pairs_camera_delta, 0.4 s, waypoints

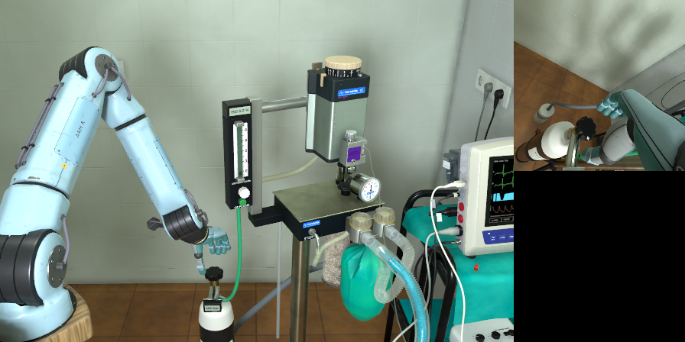R -132 242 1353, 11 88 47, 30 -48 82, 69, tips 15 5 125, 21 89 126, 4 89 125, -12 90 122, -28 91 108. Camera 1767, 0 -90 -44

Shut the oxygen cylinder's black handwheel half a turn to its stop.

position x=+10 y=+34 z=+30 rotation rx=-2.5 ry=-2.7 rz=+5.6 thumb thumb_x=+0 thumb_y=+0 thumb_z=+0 index index_x=+0 index_y=+0 index_z=+0 middle middle_x=+0 middle_y=+0 middle_z=+0 ring ring_x=+0 ring_y=+0 ring_z=+0 little little_x=+0 little_y=+1 little_z=+0
